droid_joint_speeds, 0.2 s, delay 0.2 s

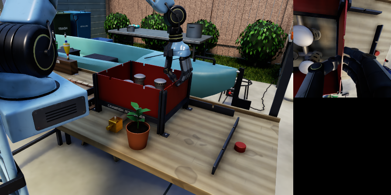R joints -38 42 -54 114 38 41 38, 658 -79 212, 4 -15 -99, 25 -96 16, 0, tips 0 -12 175, 30 9 177, 0 8 178, -30 8 178. Torso joints 669. Base. Camera -96 -614 544, 65 63 -42, 71 -71 3

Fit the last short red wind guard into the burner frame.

[0.01, 0.01, 0.02, 0.00, 0.01, -0.01, -0.01, 1.00, 0.000, -0.136, 0.077, 0.000, 0.073, 0.034, 0.000, 0.088, 0.040, 0.000, 0.080, 0.035, -0.001, 0.000, 0.000, 0.00]
